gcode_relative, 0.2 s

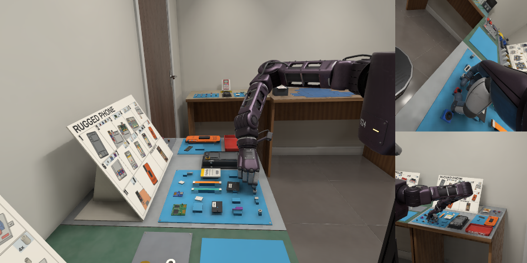R 395 -47 9, 0 0 -100, -10 100 0, 8, tips 14 25 91, 15 54 92, 5 36 62, -8 34 55, -18 33 50. Base. Camera 432 606 411, 18 -93 -32, -98 -18 -4

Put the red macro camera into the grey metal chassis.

G91 G1 X0.0 Y0.0 Z0.0 A0.0 B0.0 C0.0 S0.7
M100 (thumb) -0.1 4.9 0.0
M100 (index) 0.0 -5.3 0.2
